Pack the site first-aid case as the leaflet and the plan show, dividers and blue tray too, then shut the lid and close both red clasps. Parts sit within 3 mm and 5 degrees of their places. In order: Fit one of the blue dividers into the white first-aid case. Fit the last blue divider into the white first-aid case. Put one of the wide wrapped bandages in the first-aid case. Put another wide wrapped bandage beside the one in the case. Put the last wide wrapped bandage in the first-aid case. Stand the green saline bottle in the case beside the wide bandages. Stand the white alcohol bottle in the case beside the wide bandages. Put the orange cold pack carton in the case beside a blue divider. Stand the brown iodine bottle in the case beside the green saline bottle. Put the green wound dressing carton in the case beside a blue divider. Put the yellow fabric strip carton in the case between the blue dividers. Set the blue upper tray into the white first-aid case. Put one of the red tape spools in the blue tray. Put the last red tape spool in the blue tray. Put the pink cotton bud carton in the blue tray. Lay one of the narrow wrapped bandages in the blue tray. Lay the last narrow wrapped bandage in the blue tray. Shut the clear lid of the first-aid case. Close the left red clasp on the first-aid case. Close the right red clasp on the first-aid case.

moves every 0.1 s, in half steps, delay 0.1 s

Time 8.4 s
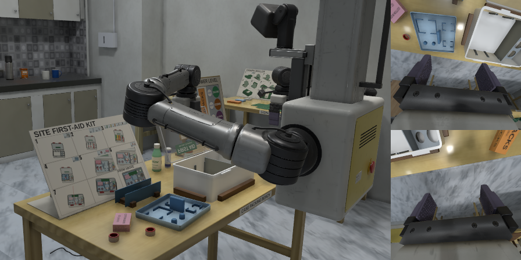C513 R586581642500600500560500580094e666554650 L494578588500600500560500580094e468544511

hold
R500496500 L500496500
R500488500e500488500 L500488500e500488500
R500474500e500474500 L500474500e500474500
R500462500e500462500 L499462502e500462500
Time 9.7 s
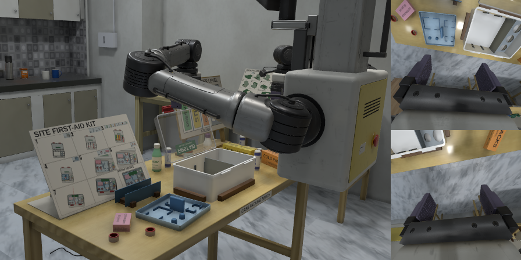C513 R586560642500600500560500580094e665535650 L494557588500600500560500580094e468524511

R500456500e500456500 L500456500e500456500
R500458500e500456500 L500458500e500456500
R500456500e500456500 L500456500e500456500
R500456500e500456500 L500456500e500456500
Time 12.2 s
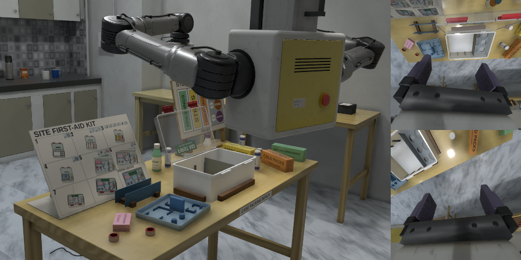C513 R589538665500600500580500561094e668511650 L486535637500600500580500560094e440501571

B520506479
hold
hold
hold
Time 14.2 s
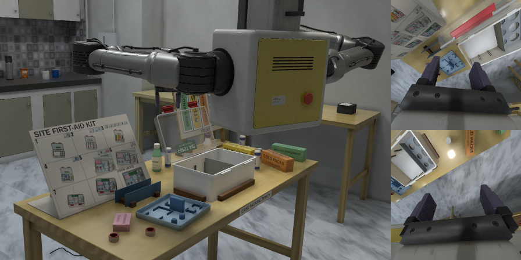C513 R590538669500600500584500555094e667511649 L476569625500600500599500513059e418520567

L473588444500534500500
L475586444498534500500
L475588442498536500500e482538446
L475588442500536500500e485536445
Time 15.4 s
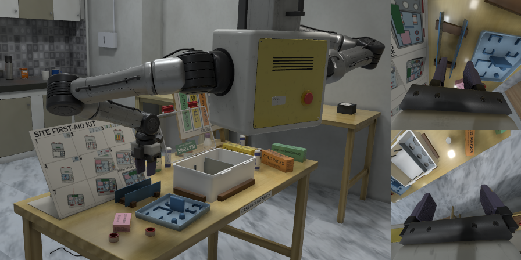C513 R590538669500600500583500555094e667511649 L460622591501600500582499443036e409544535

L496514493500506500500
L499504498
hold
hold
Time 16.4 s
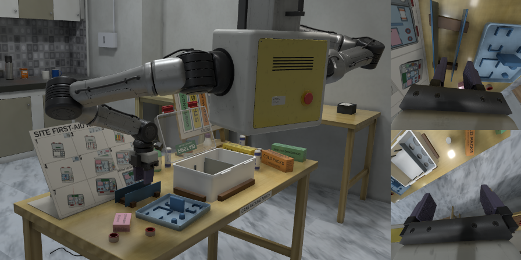C513 R590538669500600500583500555094e667511649 L459627588500600500579500438036e409545533

L501536502500498500500
L502536500e505514512
L500532500
L500520500
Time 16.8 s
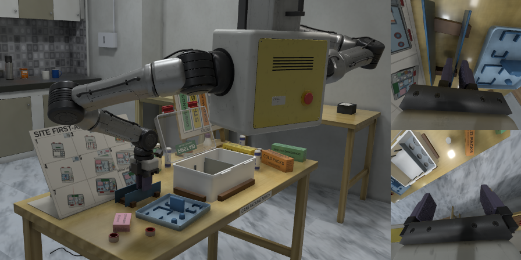C513 R590538669500600500584500555094e667511649 L459634588500600500579500439017e411549535

L500512500
hold
hold
L500500500500500500483
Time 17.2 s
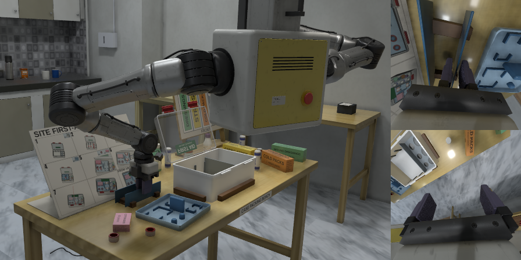C513 R590538669500600500583500555094e667511649 L459636588500600500579500439017e411550535

hold
hold
hold
hold
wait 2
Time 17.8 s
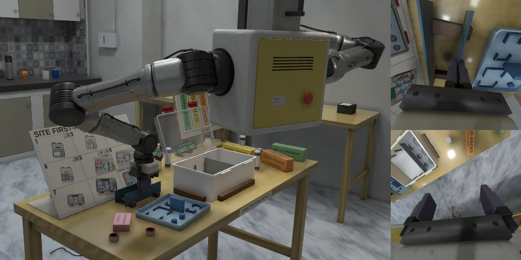C513 R590538669500600500584500555094e667511649 L459636588500600500579500439003e411550535

hold
L500496500
L500490500
L500482500
L502474500500498500500
L508462502500494500500
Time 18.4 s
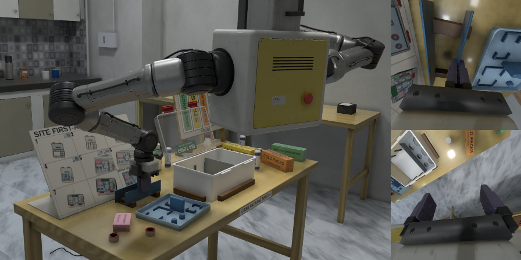C513 R590538669500600500584500555094e667511649 L459634588500600500579500439002e411549535

L518454502500488500500
L528448505500478500500
L537444507500470500500
L545442509500466500500
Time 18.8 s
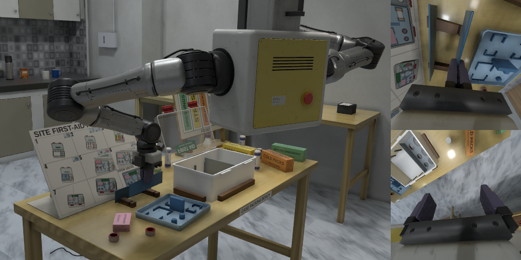C513 R590538669500600500584500555094e667511649 L462625589500600500584500446002e410547535

L550442508500464500500e504490534
L550442508500462500500
L549442510500462500500
L552448513498464500500
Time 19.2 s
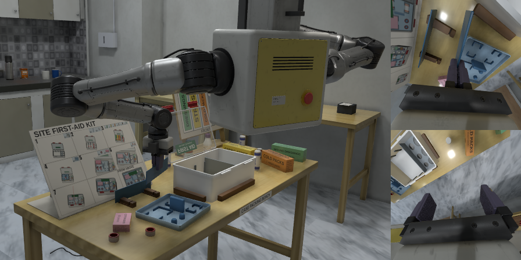C513 R590538669500600500584500555094e667511649 L472613590500600500595500470002e411545541

L555458520500464500500
L557472526500462500500
L560482531500462500500
L563492536500462500500
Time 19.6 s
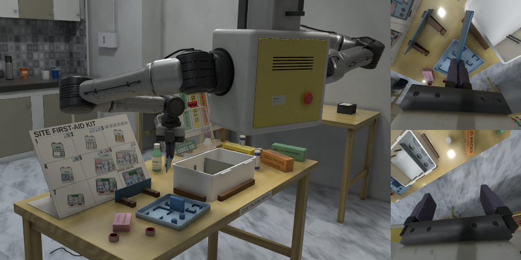C513 R590538669500600500583500555094e667511649 L483604594500600500600500496002e414546552

L562498540500462500500e540522572
L562500540500462498500e545522569
L560500541500462498500e546522563
L554506538500462500500
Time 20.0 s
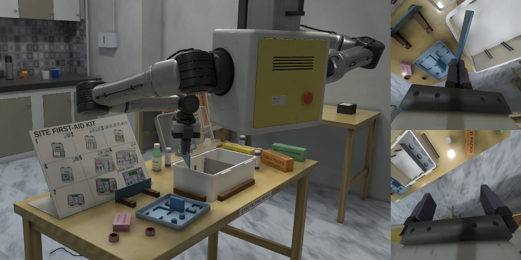C513 R590538669500600500584500555094e667511649 L496603602500600500597500523002e423551567

L548512539500462500500
L542520537502464500500
L535524535502464500500
L528530528500468500500
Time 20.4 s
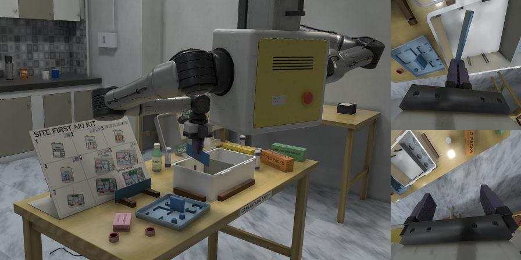C513 R590538669500600500584500555094e667511649 L506605610500600500587500549002e432557577

L521536522500470500500
L513540514500474500500
L506540508500476500500
L501534502500476498500
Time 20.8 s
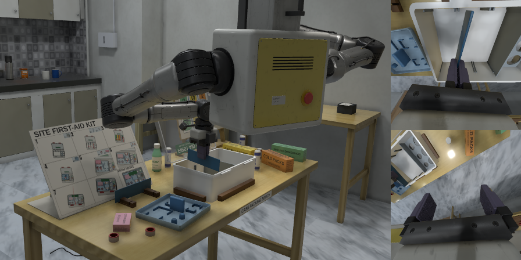C513 R590538669500600500583500555094e667511649 L511612615500600499575501567002e438564580

L500528500502478499500
L500518500502482500500
L500510500500488500500
hold
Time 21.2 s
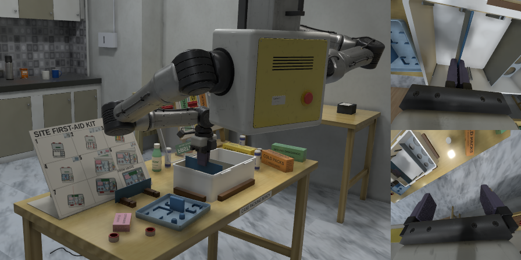C513 R590538669500600500583500555094e667511649 L511619615500600500563500577002e439568577

hold
hold
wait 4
L500502500
hold
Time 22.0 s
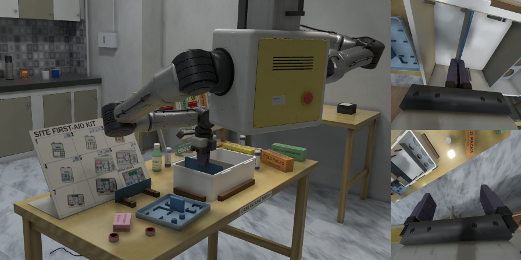C513 R590538669500600500584500555094e667511649 L511619615500600500562500579002e439569577

L500506500500500502500e501496504
L500510500e501498504
L502512500
L500510500
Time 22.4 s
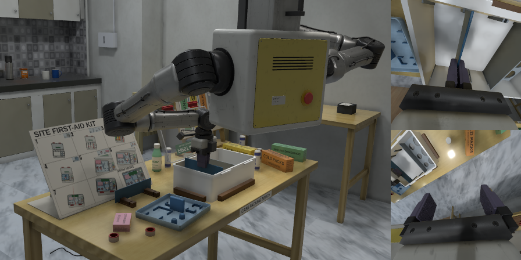C513 R590538669500600500583500555094e667511649 L511620615499600500561501579002e440569578

L500510500
L500512500
L500512500
L500512500
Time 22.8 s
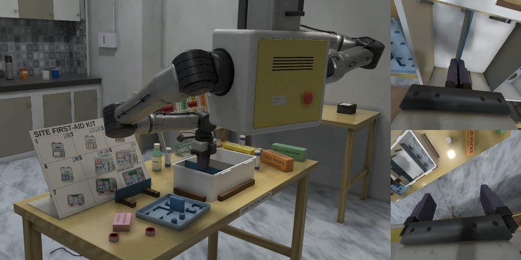C513 R590538669500600500584500555094e667511649 L511623615499600500562501579002e440570577

L500512500
L500512500
L500512500
L500512500
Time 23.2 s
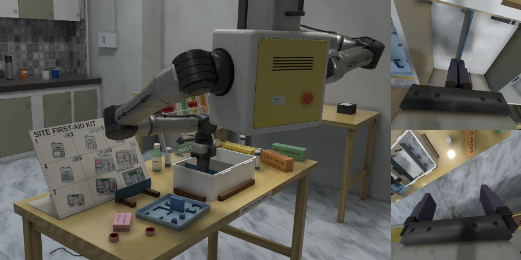C513 R590538669500600500583500555094e667511649 L511625616500600500562501579002e440571577

L500512500
L500510500
L500510500
L500512500
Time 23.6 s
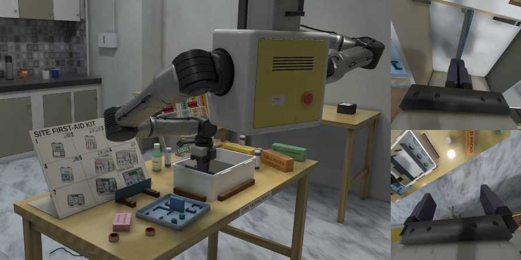C513 R590538669500600500583500555094e667511649 L511628615499600500562501579002e441572576

L500512500
L500512500
L500512500
L500512500
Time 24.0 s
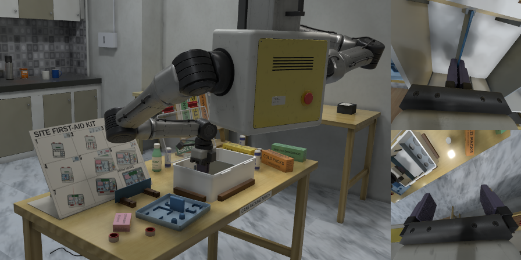C513 R590538669500600500583500555094e667511649 L511630615500600500562501579002e441573575

L500510500
L500510500
L500512500
L500512500
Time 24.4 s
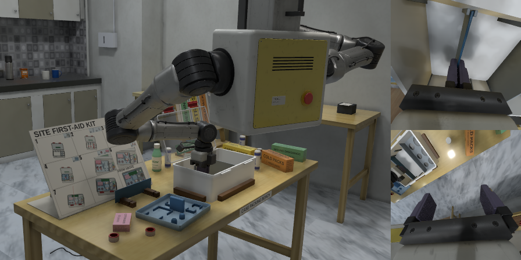C513 R590538669500600500584500555094e667511649 L511633616500600500561501579002e442574575

L500512500
L500512500
L500512500
L500512500
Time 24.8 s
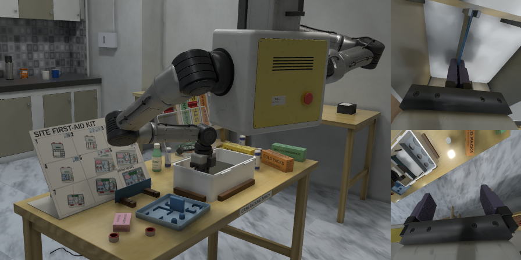C513 R590538669500600500583500555094e667511649 L511635616499600500561501579002e442575574

L500508500
hold
L500500500
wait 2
L500500500500500500514
hold
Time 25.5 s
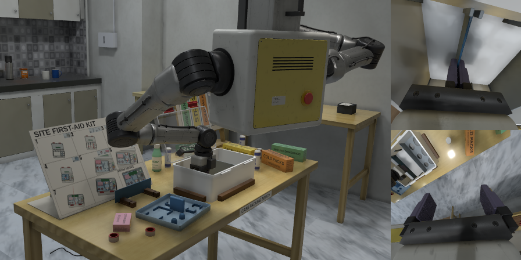C513 R590538669500600500583500555094e667511649 L511637615500600500562501579002e443576574

hold
hold
hold
hold
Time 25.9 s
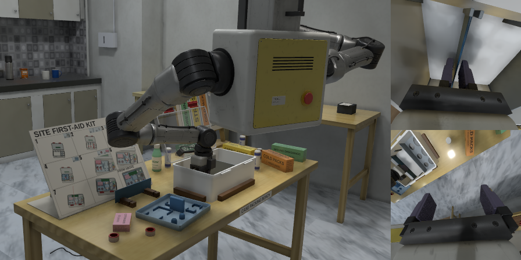C513 R590538669500600500583500555094e667511649 L511637615500600500562500579016e443576574

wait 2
L500494500e497492505
L500486500
L500474500
L496466499500504500500
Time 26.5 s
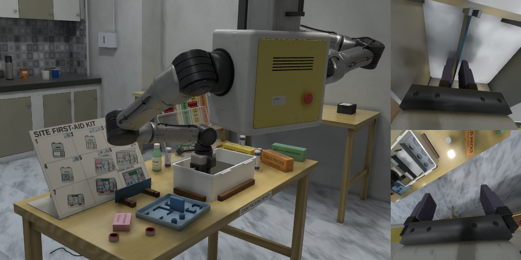C513 R590538669500600500584500555094e667511649 L511635615500600500562500579016e442575575

L488460499500510500500
L480456497500518500500
L470456495500526500500
L465456493500532500500
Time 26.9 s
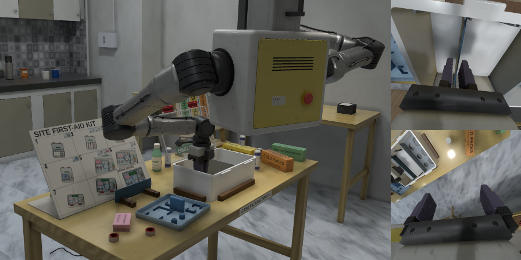C513 R590538669500600500583500555094e667511649 L509626615500600500569500573016e439571575

L460458494500536500500
L460460494500536500500e463450491
L460462494498536500500
L459464492498538500520
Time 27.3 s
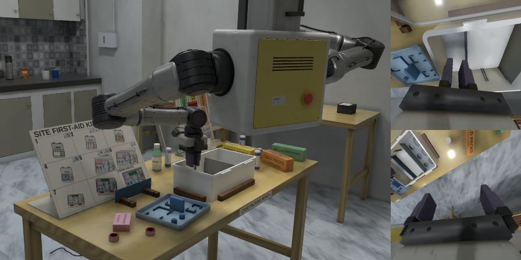C513 R590538669500600500584500555094e667511649 L501617614500600501585500553016e431562573

L453472489500538500500
L446480485500538500500
L441490481500538500500
L437496480500538500500
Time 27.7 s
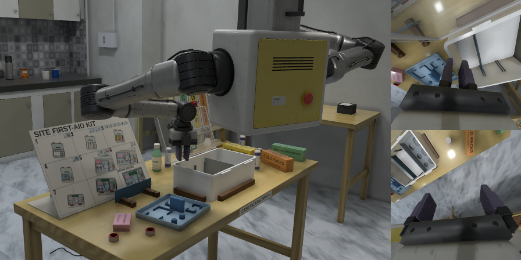C513 R590538669500600500583500555094e667511649 L490612611500600500596500528019e424554568

L435500480500538500500
L433502479500538500500
L433506477500538500500e473472450
L435508478500536500500
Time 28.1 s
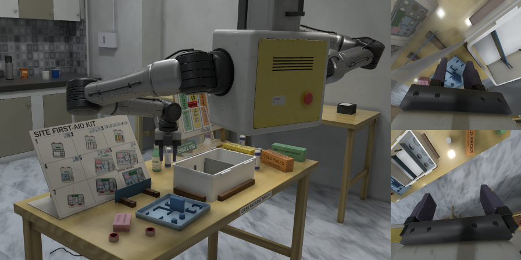C513 R590538669500600500583500555094e667511649 L477612607500600500600500501036e417548557

L439514479500536502500
L444520478500538502500
L448526479500538500500
L449530481500538500500
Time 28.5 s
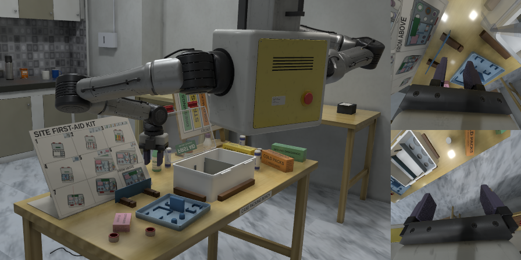C513 R590538669500600500584500555094e667511649 L465615602500600500597500474036e412544547

L449534479500538500500
L451534480500536500500
L455530481500532500500
L463524485500528500500
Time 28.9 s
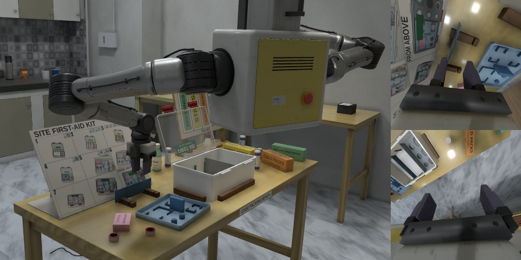C513 R590538669500600500584500555094e667511649 L454622598500600500586500450036e410543539

L474516489500520500500
L483512494500514500500
hold
hold
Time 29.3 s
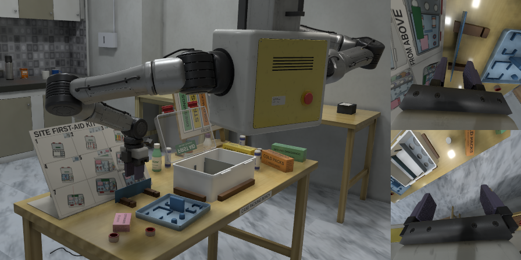C513 R590538669500600500584500555094e667511649 L449626596500600500579500438036e409543535

hold
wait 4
L500508498500500500481e502498509
L500518498
L498530500
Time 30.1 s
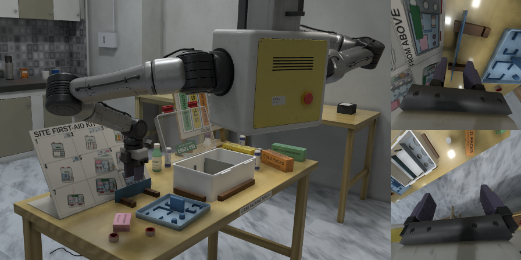C513 R590538669500600500583500555094e667511649 L449627596500600500579500438036e409543535

L500538498
L500538498
L500530500
L500520500500498502500
